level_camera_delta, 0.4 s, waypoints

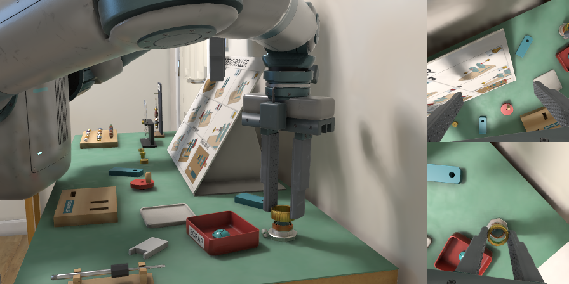R 105 226 655, 0 100 0, 74 0 -67, 37. L 9 40 912, 0 100 0, -5 0 -100, 128. Camera 275, 0 19 98, 100 0 0

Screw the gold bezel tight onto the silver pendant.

R500506501500499500463 L500500500
